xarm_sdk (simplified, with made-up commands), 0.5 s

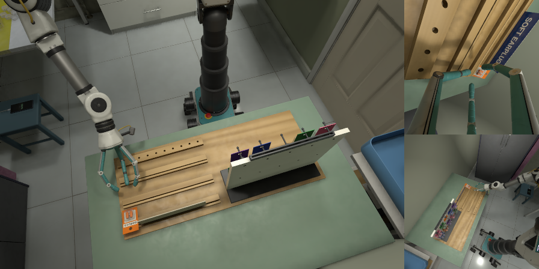R 590 -415 55, 74 11 -67, 66 10 75, 40, tips 0 -9 200, 31 17 200, -30 17 200. Base. Camera 851 -149 889, -44 3 -90, 13 99 -4
arm.set_servo_cartesian([589.7, -414.6, 54.8, 131.8, -0.2, 98.7])
arm.set_gripper_position(194)
arm.move_thumb(0.0, -8.7, 199.8)
arm.move_index(30.7, 17.5, 199.6)
arm.move_middle(-30.2, 17.5, 199.8)
base.move(0.0, 0.0, 0.0)

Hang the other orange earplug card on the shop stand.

arm.set_servo_cartesian([595.8, -413.5, 53.6, 131.7, -0.1, 98.6])
arm.move_thumb(0.0, -8.7, 199.9)
arm.move_index(31.3, 17.5, 199.6)
base.move(0.1, 0.0, 0.0)
